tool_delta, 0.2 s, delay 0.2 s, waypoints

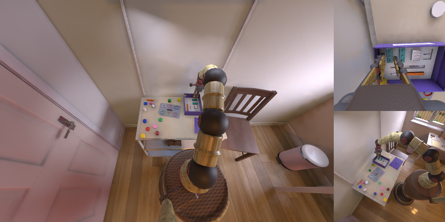R 302 878 774, 0 100 1, -3 1 -100, 27. Base. Camera 951, 0 83 56, 100 0 0

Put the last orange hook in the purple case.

R444501450501500500495 B500500500
